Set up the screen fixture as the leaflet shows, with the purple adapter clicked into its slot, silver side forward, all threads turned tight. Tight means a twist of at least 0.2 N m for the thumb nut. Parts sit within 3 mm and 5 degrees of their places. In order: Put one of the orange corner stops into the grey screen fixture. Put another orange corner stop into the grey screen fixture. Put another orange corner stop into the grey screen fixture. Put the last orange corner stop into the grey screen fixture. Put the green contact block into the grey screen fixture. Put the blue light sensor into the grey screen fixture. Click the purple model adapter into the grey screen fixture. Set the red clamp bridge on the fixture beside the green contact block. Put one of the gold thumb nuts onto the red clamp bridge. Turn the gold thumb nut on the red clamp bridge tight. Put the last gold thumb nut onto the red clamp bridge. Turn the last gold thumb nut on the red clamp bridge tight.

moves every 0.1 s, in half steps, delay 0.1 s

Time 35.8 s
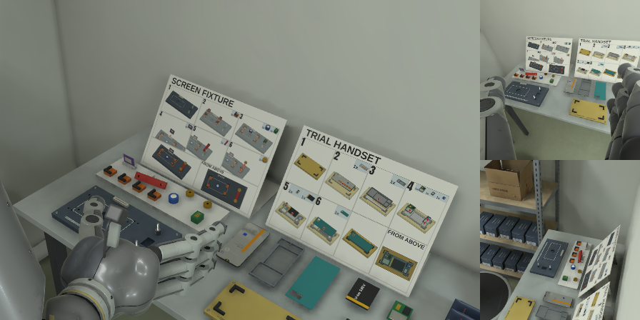C535 R482626381523525594595513473153t500408676i530590678m500590678r470590678e419533358

hold
B505500500
B517500500
B532500500
B545500500
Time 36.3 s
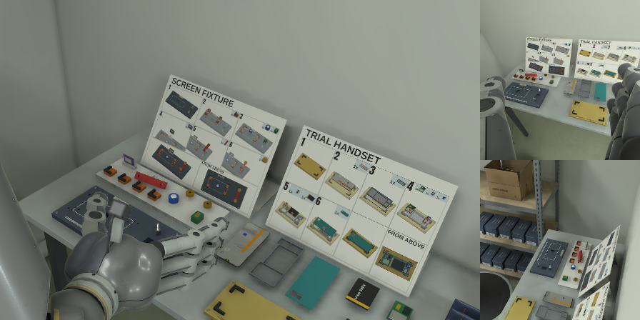C535 R484626387524525594595512473153t500408676i530590678m500590678r470590678e421533365

B552500500
B552500500
B547500500
B536500500
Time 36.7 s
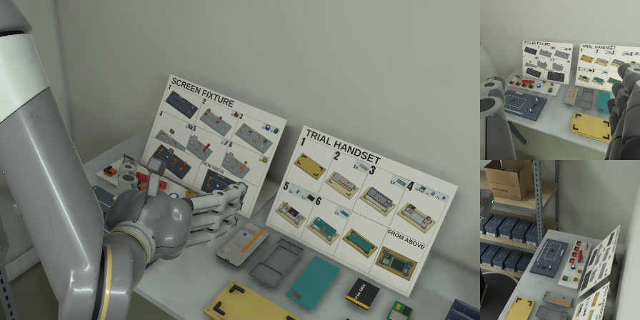C535 R492626410523525594595512473153t500408676i530590678m500590678r470590678e428533386

B521500500
hold
hold
hold
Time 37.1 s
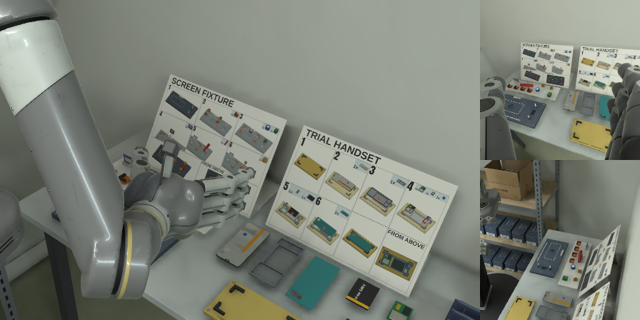C535 R493626414523525594595512473153t500408676i530590678m500590678r470590678e430533391

hold
hold
hold
hold
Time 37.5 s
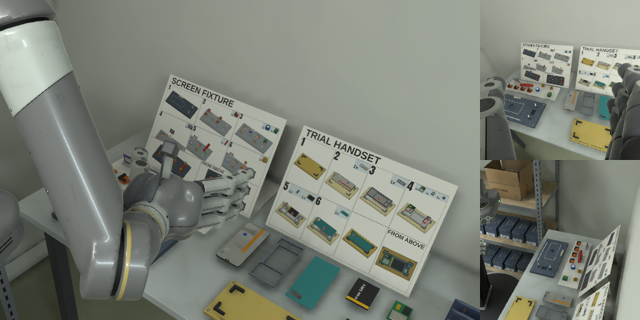C535 R493626414523525594595512473153t500408676i530590678m500590678r470590678e430533391

hold
hold
Ri500502499r500502499
Ri500510495r500510495
Ri500520490r500520490
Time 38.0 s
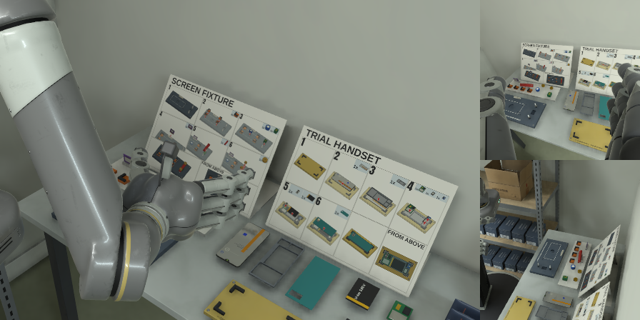C535 R493626414523525594595512473153t500408676i530591678m500590678r470591678e430533391

Ri500523487r500523487
Ri500523484r500523484
Ri500515488r500515488
Ri500510492r500510492
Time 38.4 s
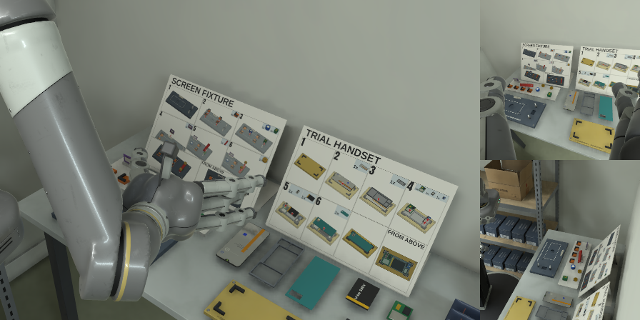C535 R493626414523525594595512473153t500407676i530618662m500590678r470618662e430533391

hold
hold
R500492502t500508500m500493500
R497482508498500498500t500512500m500488500
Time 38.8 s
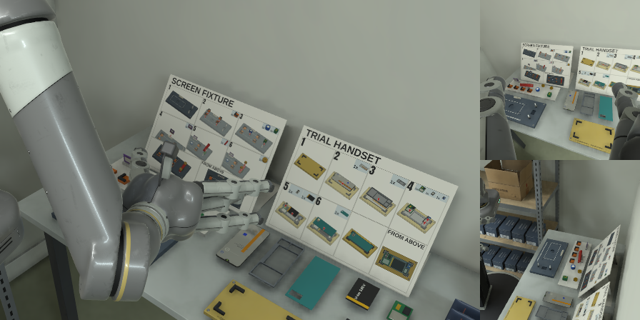C535 R493626414523525594595513473153t500408676i530625656m500590678r470625656e429532391

R488474522493496495500t500511500m500489500
R477472538487494492500t500509499m500490499
R464478561482490487500t500507499m500489499
R455488577479488482500t500507500m500489500
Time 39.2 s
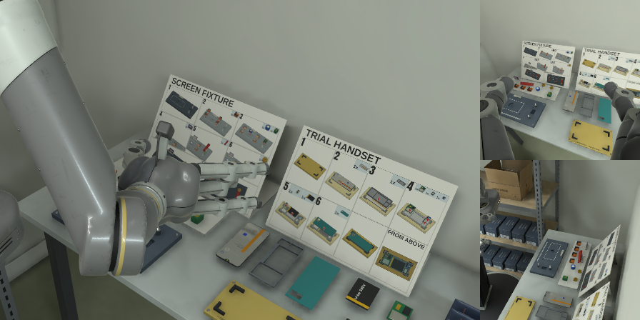C535 R490621420522530593597506475129t500422676i530625656m500574678r470625656e416527396

R451498587477486481500t500506500m500488500
R451506589475482481500t500507500m500488500
R451514589475480481500t500508500m500488500
R451518589475482481500t500508499m500490500
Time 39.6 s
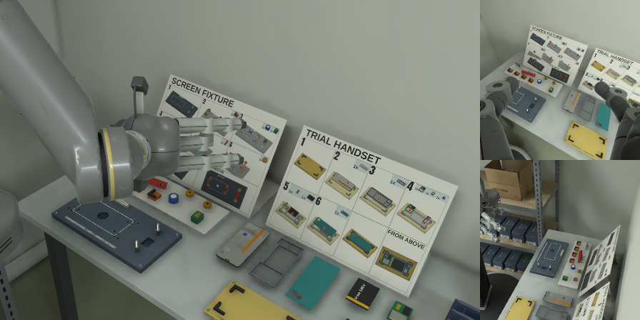C535 R479622440516544589599488488107t500429676i530625656m500559678r470625656e397524400

R451522589477482481500t500509499m500495500
R449524586477480483500t500509500m500496500
R451528587479478484500t500509500
R454532585481478484500t500505500m500499500
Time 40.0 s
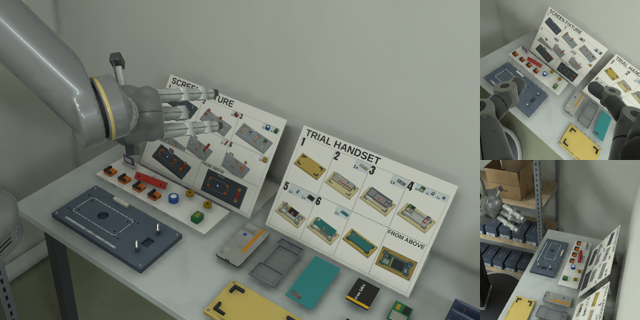C535 R468627459510557582596474506090t500439676i530625656m500552678r470625656e385524400

R454536585480476486500t500504500i500497502m500489499r500497502
R454538585480476486500t500501500i500499500m500499500r500499500
R456544583482476487500t500504500m500502500
R456548581484476489500t500504500i500502499r500502499
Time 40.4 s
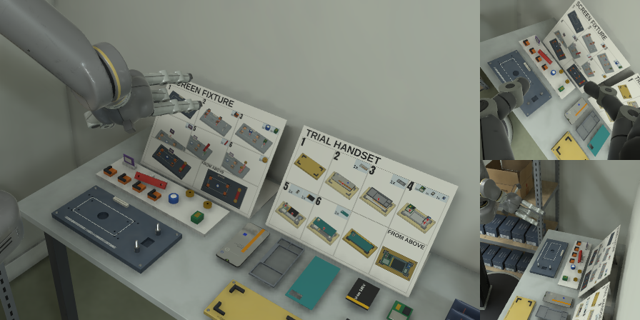C535 R457636478502568573590466528081t500443676i530623658m500547678r470623658e387524402

R457552579486476489500i500501500r500501500
R459554576486476489500
R460562572487478492500
R463568568489478494500
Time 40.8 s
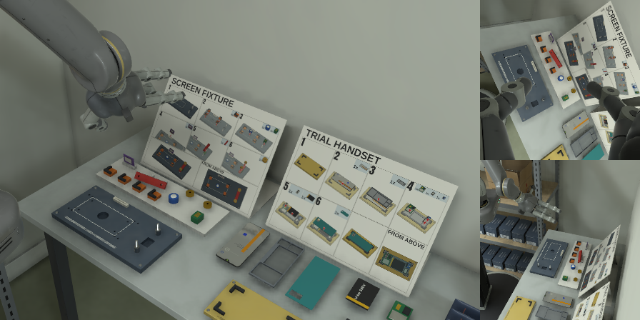C535 R448648494495576564580464548081t500446676i530625657m500550678r470625657e399524409

R466572561489480494500
R474572550491484494500
R481568535494488497500e571524546
R488562522498492498500
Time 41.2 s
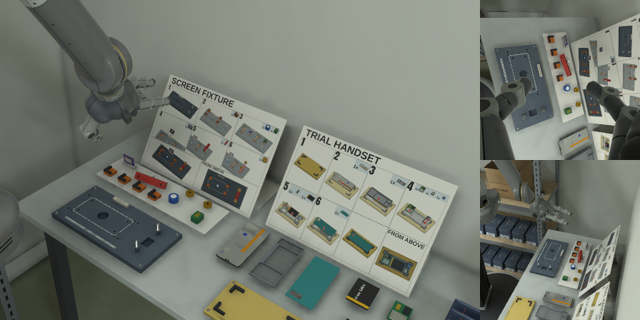C535 R441664507490581557571465562081t500447676i530624657m500550678r470624657e414528421

R496550511
R497538506500500500500
R498522502500500500500
R500510500
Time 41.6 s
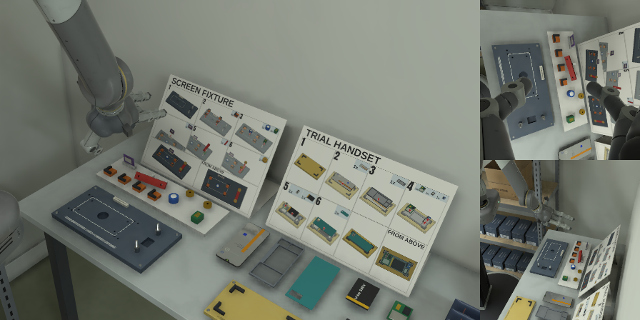C535 R439674509489582556569465564081t500447676i530624657m500550678r470624657e423532426

hold
R500502500
hold
hold
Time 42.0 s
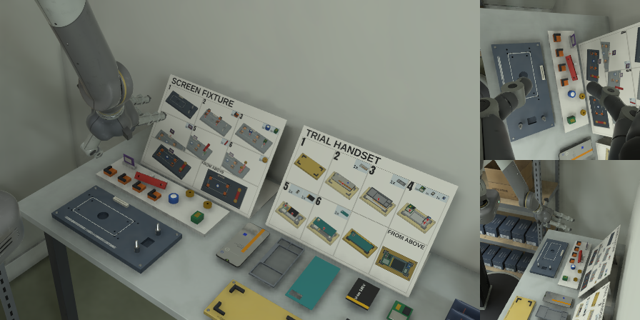C535 R439675509489582556569465564081t500447676i530624657m500550678r470624657e423533426

R504504503498504502500t500504500m500496500
R505510507495510505500t500512500m500488500
R508522512488518510500t500512500m500488500
R513532517483524513500t500512500m500488500
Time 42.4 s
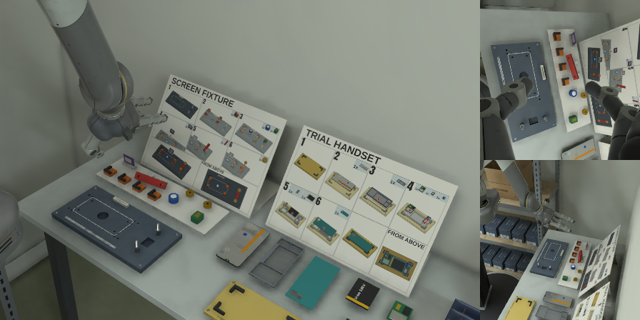C535 R440676510490583555573469561067t500453676i530624657m500543678r470624657e425534429

R516538521481532515500t500512500m500488500
R518542524479536514500t500512500m500490500
R518544524479538514500t500508499i500499501m500489498r500499501
R518546526479540514500t500505500i500500499m500497500r500500499
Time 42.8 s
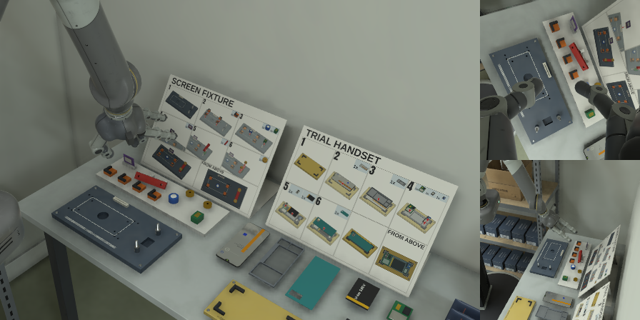C535 R444685514491589544589487545040t500466676i530624657m500530678r470624657e425539442

R520548526477542512500t500507498i500499501m500490498r500499501
R522554526475546512500t500501500i500501499m500500501r500501499
R521558528476550510500i500504497m500502501r500504497
R522562533474552507500t500499501i500503497r500503497
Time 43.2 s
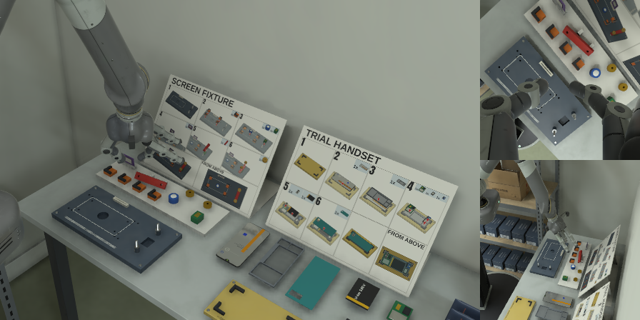C535 R448697520494595530599502514030t500471675i530623659m500524677r470623659e417549462

R524568535474556507500i500501499r500501499
R524572535475558505500
R523572531475554502500m500501500
R520568526480548498500
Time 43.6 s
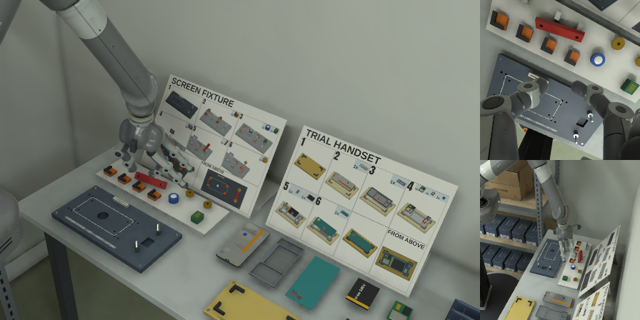C535 R454712527497599512595507471034t500470676i530625657m500527678r470625657e406569483

R514560521484538497500
R512548514488528498500
R508536510494518497500
R505526505498508498500
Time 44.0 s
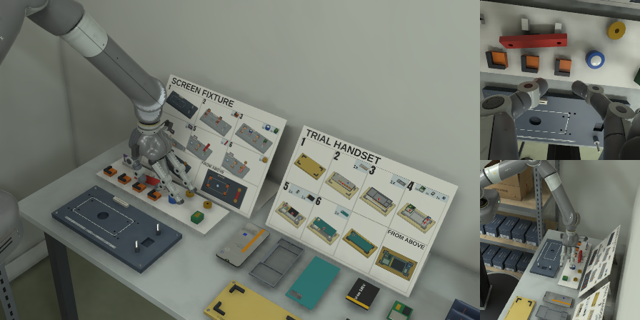C535 R457724531499600500584501446034t500470676i530625657m500528678r470625657e401585492

R502514502
R500506500500500500500
hold
hold
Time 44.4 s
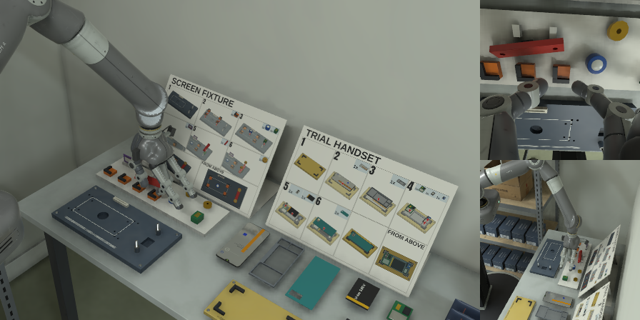C535 R457727531500600500583500444034t500470676i530625657m500528678r470625657e401587493

R501508496500502500500
R501518494
R501526496
R500528498
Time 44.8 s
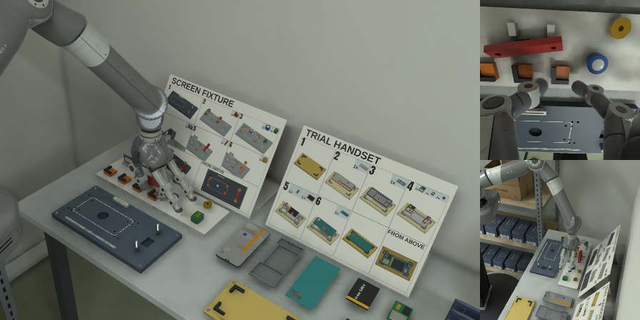C535 R458731531500600500583500444034t500470676i530625657m500528678r470625657e402589494

R500522498
R500510500
hold
hold
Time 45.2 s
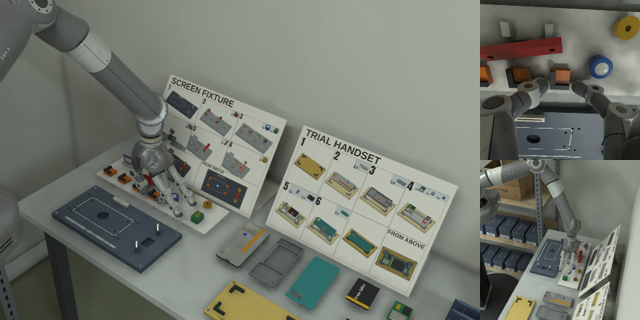C535 R458734530500600500583500444034t500470676i530625657m500528678r470625657e403591494

Rt500505500m500495500
hold
R500502500t500505500m500495500
Rt500505500m500495500
Rt500503499m500495499
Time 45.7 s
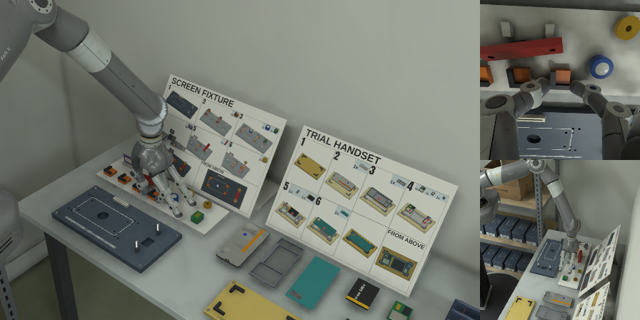C535 R457733530500600500583500444027t500474676i530625657m500524678r470625657e403591494

Rt500508497i500496504m500487495r500496504
Rt500513495i500493506m500479492r500493506
Rt500514495i500493506m500479492r500493506
R500498498t500514495i500492506m500478492r500492506
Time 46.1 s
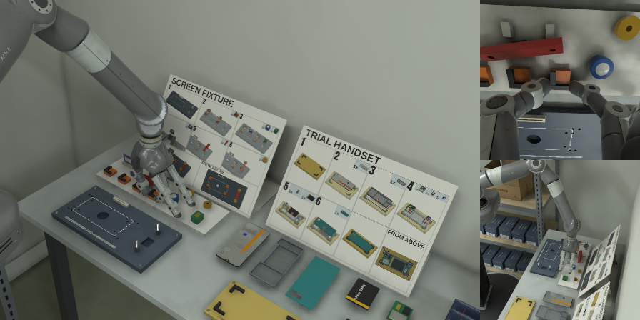C535 R457734530500600500583500444024t500475675i530619662m500522678r470619662e403591494

R500492498i500492506r500492506
R498480498500498500500i500492506m500479492r500492506
R497466493500492500500i500492505r500492505
R491462482500478500500i500493505r500493504
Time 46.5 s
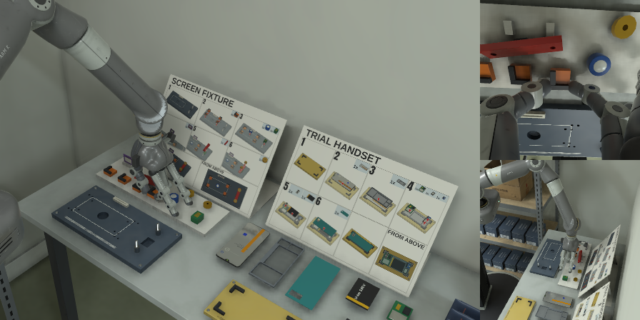C535 R457730530500600500584500446023t500475675i530609669m500522678r470609669e402587493

R486468467500462500500
R482474454498450500500i500496502r500494503
R478480445498442500500i500501499r500493504
R474486442500436500500
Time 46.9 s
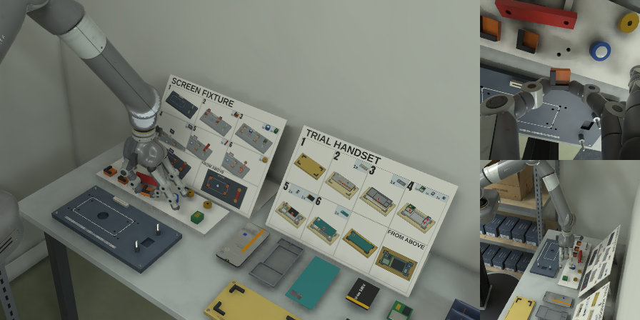C535 R453724520500600500598500479023t500475675i530604673m500522678r470601673e404575487

R474490442500434500500i500498501r500495502
R476492441498434500500
R476496441498434502500
R476502441498434502500i500497501r500498501
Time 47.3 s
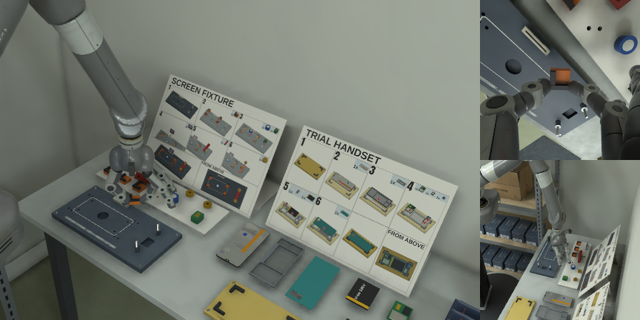C535 R448722507501600500595499530023t500475675i530603673m500522678r470596676e411565479

R476506443498436502500
R475508447500440502500i500497501
R479510451500448502500i500496502
R483516458498456500500i500495502
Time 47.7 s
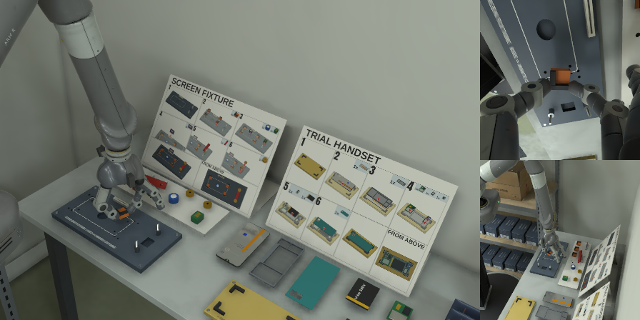C535 R443724495500600500572500570023t500475675i530599675m500522678r470595676e420561473

R486522467498464500500
R490524478500476502500
R496522489500490502500
R501516496
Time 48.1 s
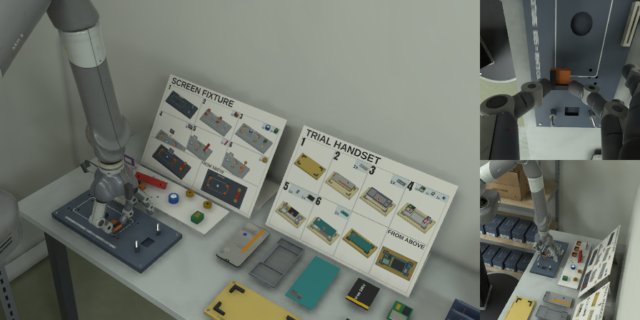C535 R441729490500600500557500582023t500475675i530595676m500522678r470594677e425563473

R498508500500500500500
R500502500
hold
hold
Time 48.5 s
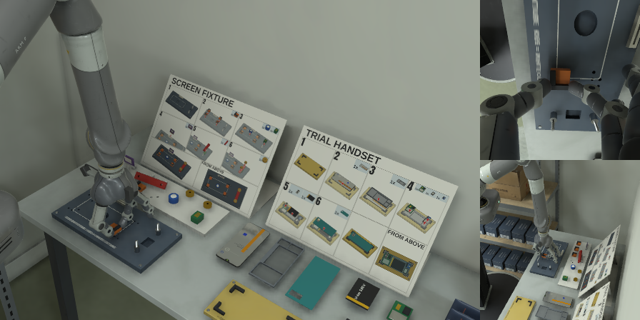C535 R441730490500600500556500583023t500475675i530595676m500522678r470594677e425564474

hold
R500502500504498501500
R500502498508498501500
R503504496
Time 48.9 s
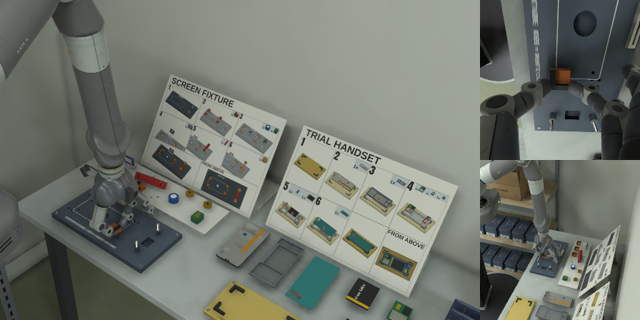C535 R441730490499600502556498583023t500475675i530595676m500522678r470594677e429564472

R502504498
R500506502
R500508502
R500510498
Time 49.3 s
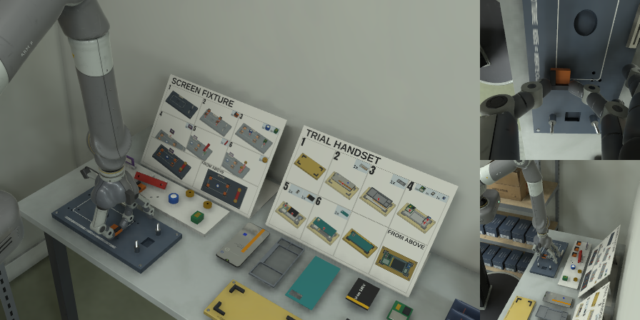C535 R441731490499600503556498583023t500475675i530595676m500522678r470594677e430565472

R500510500
hold
hold
R500502500t500510497m500484494
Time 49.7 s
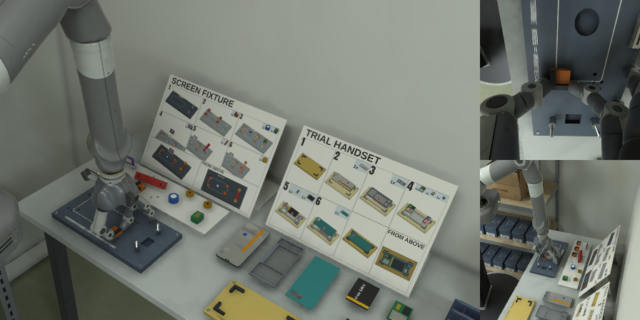C535 R441733490499600503556498583023t500476675i530595676m500522678r470594677e431566472

R500504500t500503499m500494498
R500502500t500499500m500501500
R500500500t500497500m500502500
R500492500t500496500m500502500
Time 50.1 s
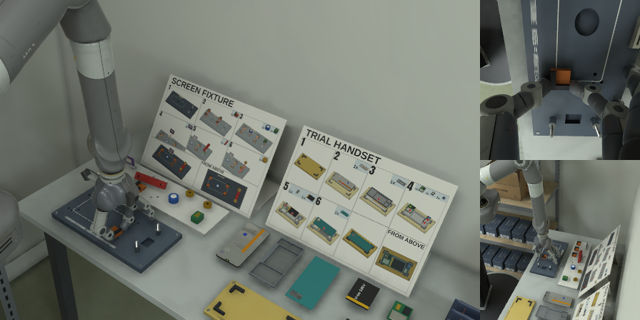C535 R441732490499600503556498583027t500474675i530595676m500524678r470594677e431566472

R500482502500502500500m500502500
R496470509500514500500
R492464523500530500500i500512494m500502500r500513494
R487468538500548500500t500499500i500520489r500517491
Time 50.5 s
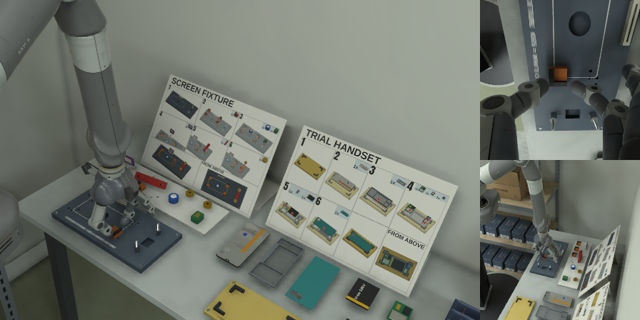C535 R440727492499600503565498576032t500471675i530598675m500526678r470598675e426562471

R485476550500562502500i500520488r500516490
R484482554498570502500i500516489m500501500r500512491
R484486556498572502500i500511491r500513490e414510535
R482488556500570502500i500507494r500511491e417514533
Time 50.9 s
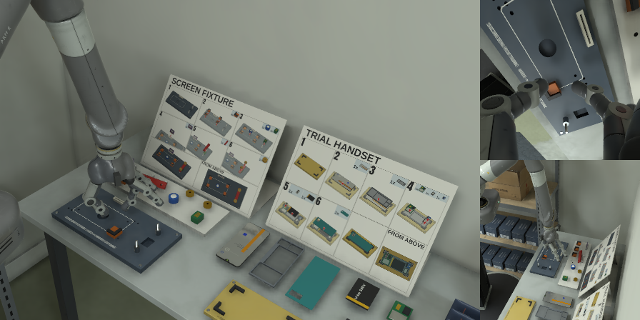C535 R437722504499600502594500534034t500471675i530621660m500528678r470617663e409562477

R482490556500570500500t500499501i500503497e421518530
R484492556500572500500i500505496e424524527
R482492556500572502500r500502499
R482494556500570502500i500503497
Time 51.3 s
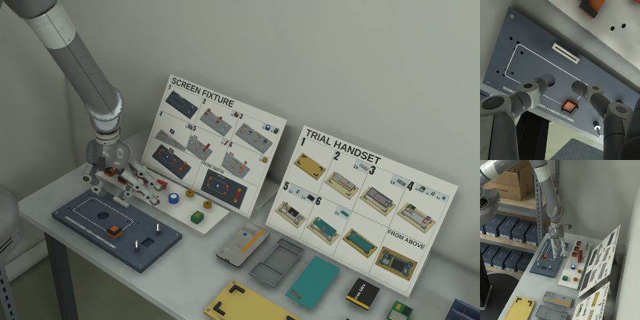C535 R433720516499600502598501479035t500470676i530624658m500528678r470624657e392567483

R484494554498570500500
R484496554498572500500
R484498556500572500500
R484500554500570500500
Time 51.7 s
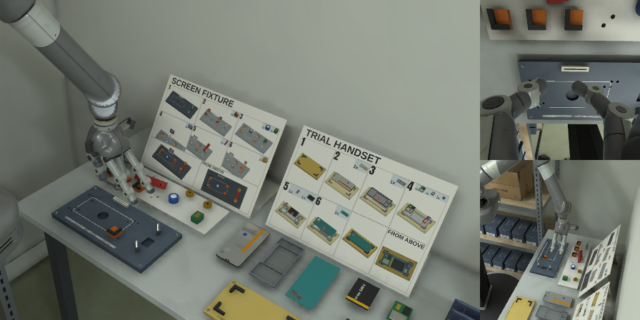C535 R429719528500600501572501430035t500470676i530625657m500528678r470625657e378575488

R484500554500570500500
R484502556500572500500
R484504556500572500500
R484506556500572500500
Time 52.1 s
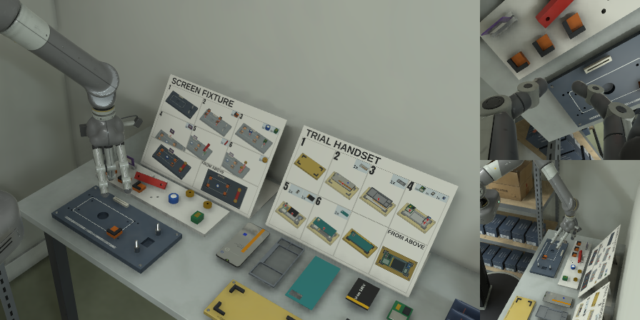C535 R425719541500600500524500403035t500470676i530625657m500528678r470625657e368587491

R482506554500572500500
R482508552500568500500
R485512550502564500500
R488516544502556498500
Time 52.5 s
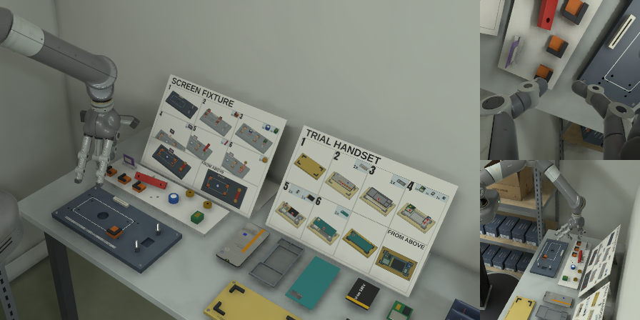C535 R421721552500600500472500404035t500470676i530625657m500528678r470625657e363599493

R489518537500548498500
R493522525500534500500
R494526519502522500500
R496518511502512500500
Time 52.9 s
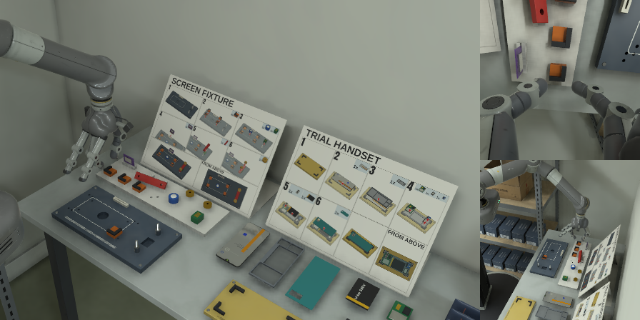C535 R420726558500600500446500416035t500470676i530625657m500528678r470625657e362608495

R497510504
R498504502
R498502502500500500500
hold
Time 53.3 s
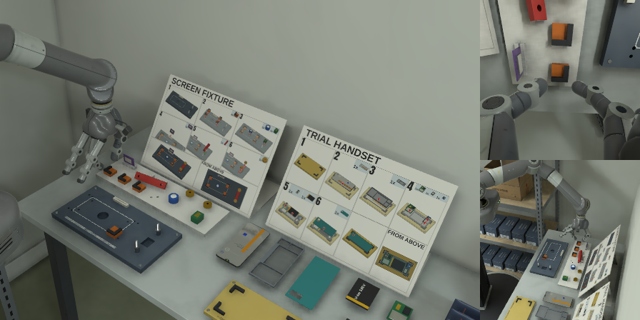C535 R419727559500600500444500417035t500470676i530625657m500528678r470625657e363609495

hold
R500510500
R498518500
R498526500
R500530502
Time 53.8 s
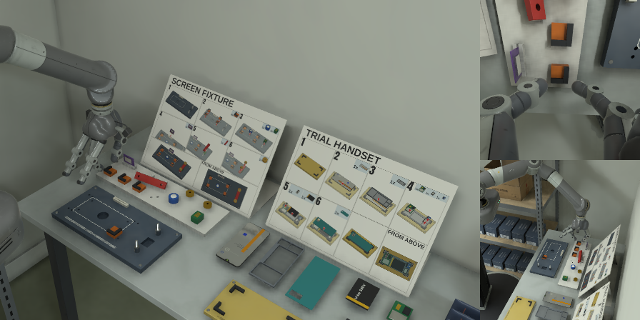C535 R419730559500600500444500417035t500470676i530625657m500528678r470625657e363611495

R500522500
R500510500
hold
R500502500
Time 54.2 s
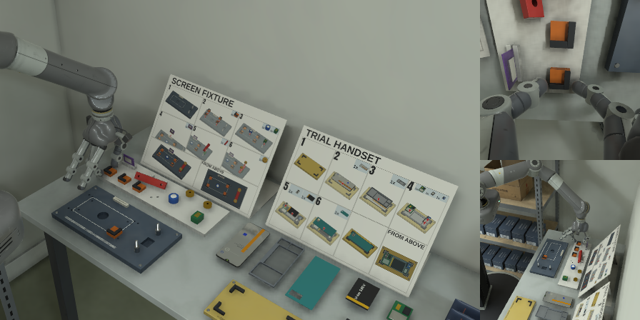C535 R419733559500600500444500417035t500470676i530625657m500528678r470625657e363613496

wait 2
Rt500505500m500496500
Rt500506500m500495500
Rm500495500
Rt500506500m500495500
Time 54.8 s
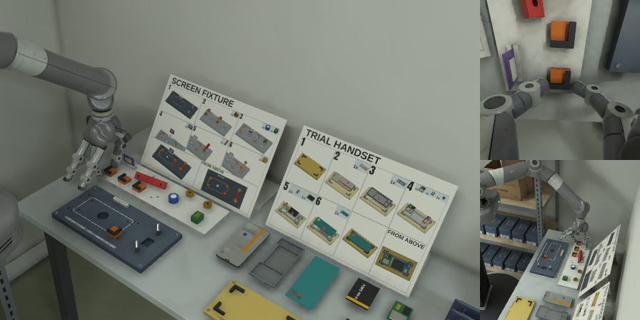C535 R419733559500600500444500417028t500473676i530625657m500524678r470625657e363613496

Rt500503499m500496499
Rt500508497i500495504m500488496r500497503
Rt500513495i500493506m500480492r500493506
Rt500514495i500492506m500478491r500492506
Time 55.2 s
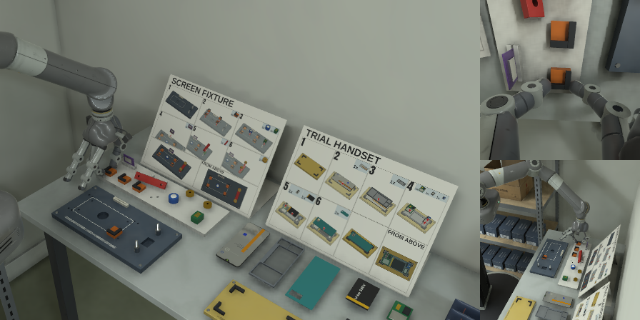C535 R419734559500600500444500417024t500476676i530621660m500523678r470622660e363613496

Rt500514495i500492506m500477491r500492506
R500494500i500492506r500492506
R500484498t500514495i500492505r500492505
R503472494500490500500i500492505r500492505
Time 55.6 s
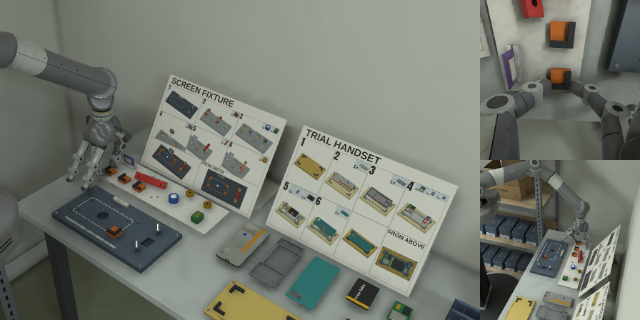C535 R419732559500600500444500417023t500476676i530611667m500522678r470611668e363612495

R506466487500478500500i500492505r500492505
R512470478500464500500i500492505r500492505
R518476469500450500500i500492505r500492505
R521482461498438500500i500492504r500494503e511456494
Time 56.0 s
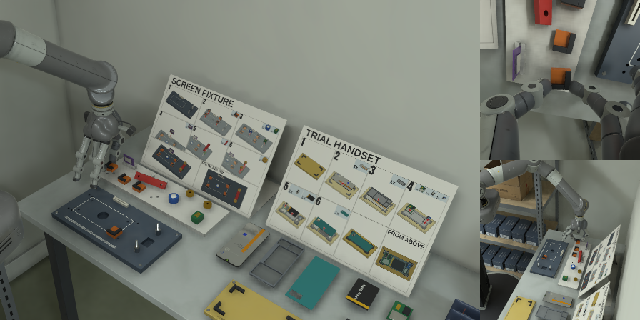C535 R422726554500600501469500405023t500476676i530601673m500522678r470601674e364602494

R524486456498432500500
R523490455498430500500
R524490456500430500500i500498501r500497501
R524492456500430500500
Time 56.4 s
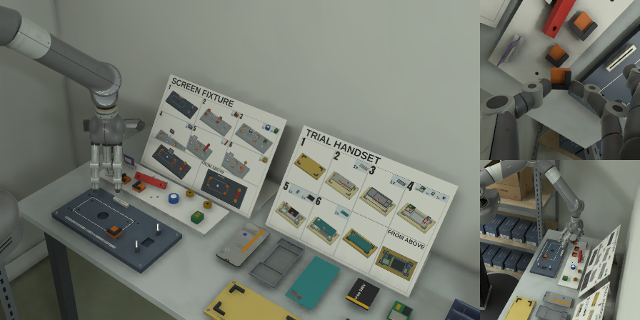C535 R427723545500600500521500402023t500476676i530596676m500522678r470597675e370592493

R524492456498430500500
R524494458498430500500
R524496456498430502500
R524496456500430502500
